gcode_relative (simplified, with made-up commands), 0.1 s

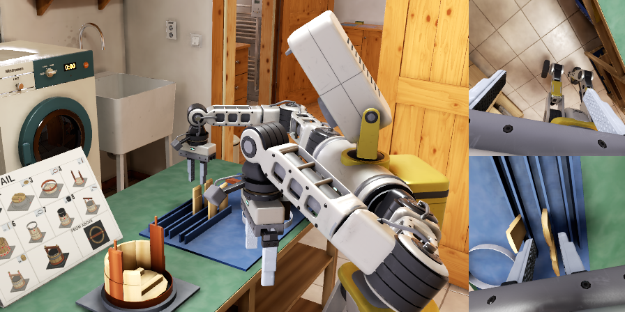R 333 -563 967, 0 0 -100, 74 -67 0, 33. L 330 248 1151, 0 0 -100, 0 -100 0, 110. Base. Camera 537 1050 1638, -18 -92 -34, -98 19 2

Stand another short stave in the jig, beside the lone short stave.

T1 G91 G1 X-1.0 Y-0.1 Z-11.0
